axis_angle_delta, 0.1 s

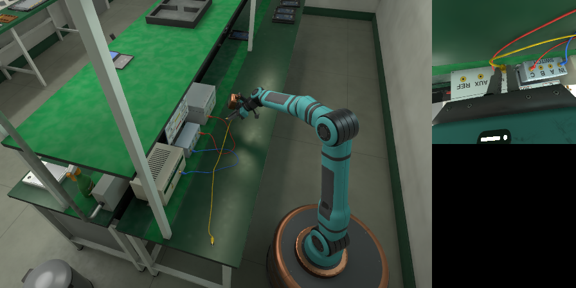R 435 -696 73, 71 -12 -69, 17 98 1, 12. Camera 628 471 1177, -6 -66 -75, -99 12 -3

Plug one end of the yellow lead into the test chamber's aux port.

position: 1.6 -6.2 -1.0; rotation: -0.04 0.01 -1.00 11.0; gripper: 0.0
